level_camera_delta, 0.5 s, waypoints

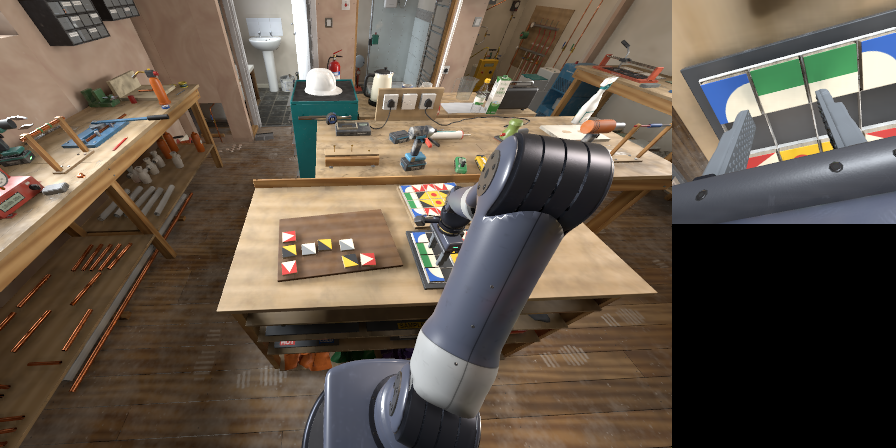R 323 610 449, 1 100 1, -8 -1 100, 58. Base. Camera 674, 0 72 69, 100 0 0

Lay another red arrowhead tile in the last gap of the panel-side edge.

R300495490500495501500 B500500500
